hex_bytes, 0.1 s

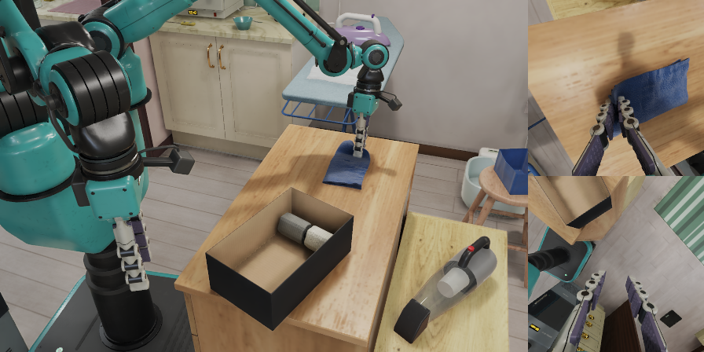R -186 458 458, 1 100 1, 13 1 -99, 40. L 233 694 1103, -9 98 -18, -42 -21 -88, 7. Camera 715, -2 57 82, 100 4 0

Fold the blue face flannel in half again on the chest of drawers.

800800800800800800A7C800800800800800800F4D
